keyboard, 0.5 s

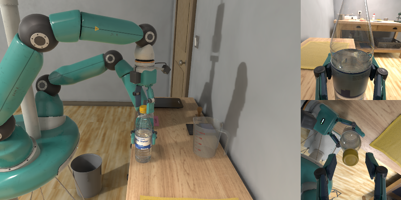R -16 288 680, -1 100 -1, 63 0 -78, 58. L -15 412 667, -2 0 -100, -100 0 2, 59. Camera 1356, 1 36 93, 100 -2 0

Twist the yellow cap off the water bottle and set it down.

R> a1 x43 L> x4
